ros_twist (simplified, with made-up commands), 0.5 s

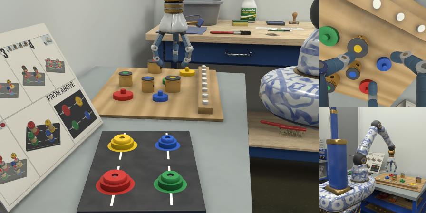R 498 -58 122, 0 0 -100, 0 100 0, 69, tips 0 -42 146, 37 21 146, -37 21 147. Base. Camera 314 1125 399, 18 -92 -34, -98 -19 0

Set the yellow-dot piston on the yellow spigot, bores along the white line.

twist: {linear: {x: 0.007, y: -0.055, z: -0.079}, angular: {x: 0.00, y: 0.02, z: 0.00}}
gripper: {position: 0.070}
thumb: {thumb_x: 0.000, thumb_y: 0.000, thumb_z: 0.000}
index: {index_x: 0.000, index_y: 0.000, index_z: 0.000}
middle: {middle_x: 0.000, middle_y: 0.000, middle_z: 0.000}
cmd_vel: {linear: {x: 0.000, y: 0.000}, angular: {z: 0.000}}
